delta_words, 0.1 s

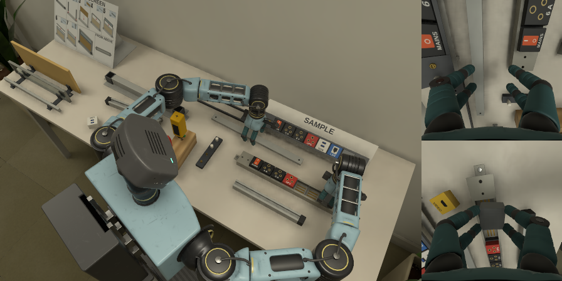R 383 1092 463, -2 100 0, -64 -1 -77, 37, tips 19 -25 130, 19 27 131, -19 27 131, -19 -26 130. L 137 1090 730, 0 100 -1, -53 -1 -85, 55, tips 19 35 131, 19 -36 131, -19 -36 131, -19 35 131. Base. Camera 1902, -3 84 54, 100 3 0

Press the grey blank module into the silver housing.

R right 6 down 13 away 14 ccw 7 tipright 1 close 15t500534483i500450467m500450467r500549468 L right 0t500500500m500500500r500500500 B500500500
